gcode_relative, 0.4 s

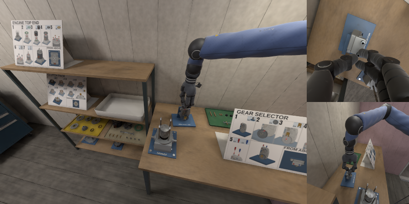R 718 -39 1001, 0 1 -100, -87 -50 0, 0, tips 0 -11 176, 15 10 178, -15 5 176. Base. Camera 140 19 1452, 76 21 -62, 27 -96 0

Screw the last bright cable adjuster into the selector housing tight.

G91 G1 X6.0 Y0.0 Z0.1 A-0.4 B0.3 C-42.9 S0.0
